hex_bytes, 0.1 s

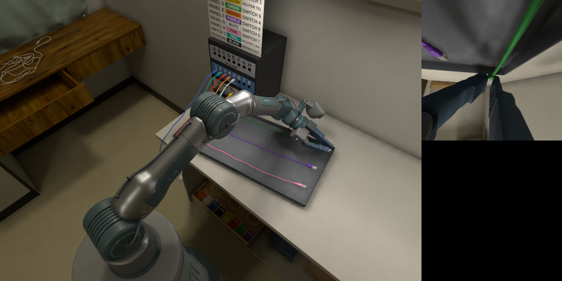R 382 870 656, 75 53 -40, 57 -20 80, 10. Base. Camera 1681, -7 77 64, 100 9 0

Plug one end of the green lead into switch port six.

7A37B28828367FF808E84800800800
